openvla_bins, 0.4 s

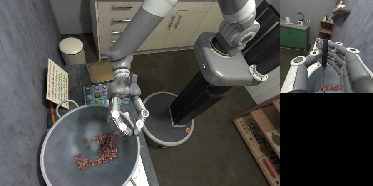R -33 116 483, 16 93 -32, -92 2 -40, 9, tips 0 -22 175, 30 11 178, 0 11 178, -30 11 177. Base. Camera 950, 18 -48 -86

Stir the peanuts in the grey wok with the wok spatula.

130 133 138 145 132 129 0 128 128 128 128 128 128 128 127 127 128 129 128 128 128 128
